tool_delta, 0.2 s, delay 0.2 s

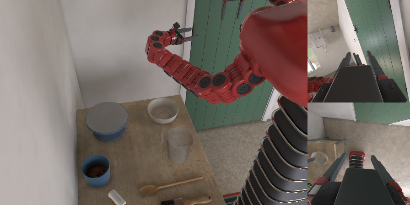R 406 734 1419, 0 100 0, 98 0 21, 80. L 202 787 1343, 80 17 57, -52 -25 81, 50. Camera 2047, 0 69 72, 100 0 0

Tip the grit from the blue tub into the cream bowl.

R499500501500500500500 L555514454498538504500
